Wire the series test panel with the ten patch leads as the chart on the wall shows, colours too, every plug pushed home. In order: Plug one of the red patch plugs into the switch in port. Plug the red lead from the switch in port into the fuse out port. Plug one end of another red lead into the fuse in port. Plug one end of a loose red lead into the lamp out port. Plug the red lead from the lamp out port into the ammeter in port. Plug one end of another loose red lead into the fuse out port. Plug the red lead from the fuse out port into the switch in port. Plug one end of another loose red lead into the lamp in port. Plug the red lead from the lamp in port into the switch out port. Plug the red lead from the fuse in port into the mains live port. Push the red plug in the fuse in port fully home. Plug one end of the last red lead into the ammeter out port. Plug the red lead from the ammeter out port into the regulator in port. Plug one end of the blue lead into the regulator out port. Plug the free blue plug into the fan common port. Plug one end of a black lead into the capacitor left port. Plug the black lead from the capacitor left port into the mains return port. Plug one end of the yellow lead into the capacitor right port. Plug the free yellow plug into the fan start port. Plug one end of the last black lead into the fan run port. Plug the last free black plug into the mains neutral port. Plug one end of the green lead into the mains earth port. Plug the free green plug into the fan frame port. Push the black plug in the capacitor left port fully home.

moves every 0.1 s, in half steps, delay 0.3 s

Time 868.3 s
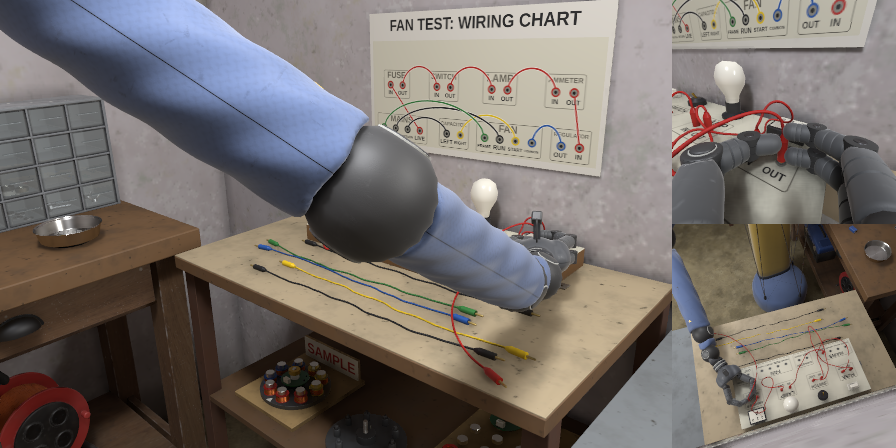C519 R599611526531514594595500469002t500486658i515508660m485512659e509538374

hold
R496504501
R496498501
R496498501
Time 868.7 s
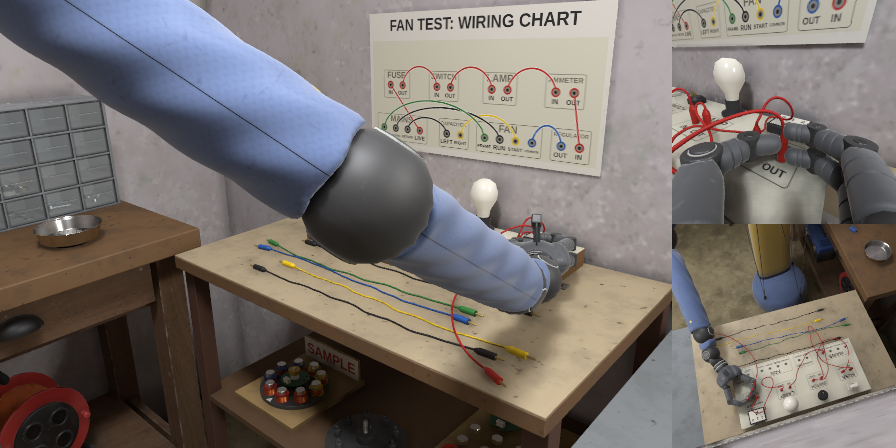C519 R598612526531514594595500469002t500486658i515508660m485512659e508539375

hold
R496498501
hold
hold
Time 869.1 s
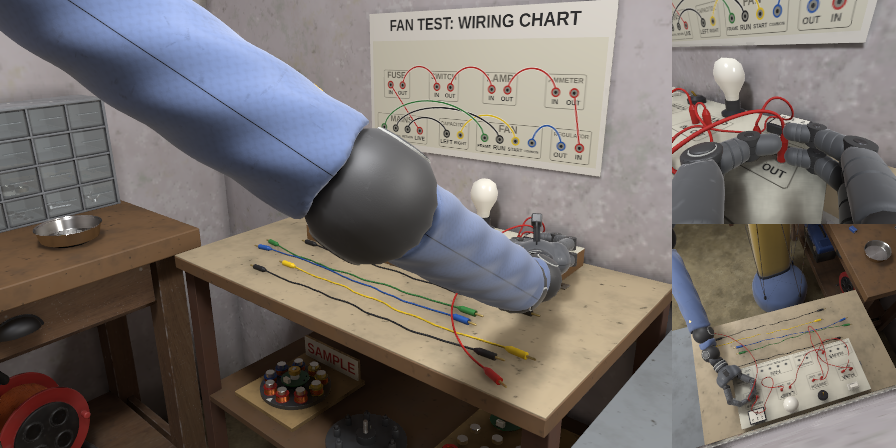C519 R598612526531514594595500469002t500486658i515508660m485512659e509538374

R496498501t500511493i500491494m500492496
Rt500502498i500502498m500500499
Rt500496500i500509499m500506500
Rt500495501i500510500m500507501
Rt500495501i500509500m500506501
Rt500496501i500504501
Rt500499500i500501500m500503501
